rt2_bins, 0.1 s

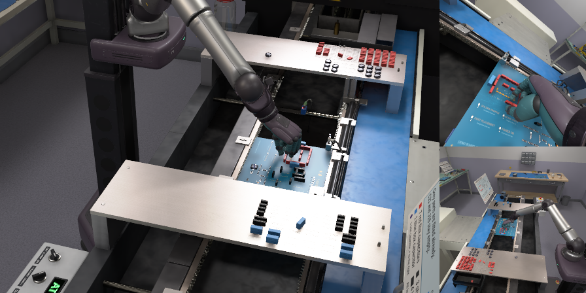R 614 -361 161, -1 8 -100, 100 -7 -2, 5, tips 15 33 125, 15 62 125, 7 43 70, -10 41 63, -22 39 56. Base. Camera 823 -1840 1196, -22 79 -57, 96 27 1

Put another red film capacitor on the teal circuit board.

0 128 130 137 128 128 128 241 128 128 128 128 128 128 128 128 129 128 128 129 129 128 129 128 128 128
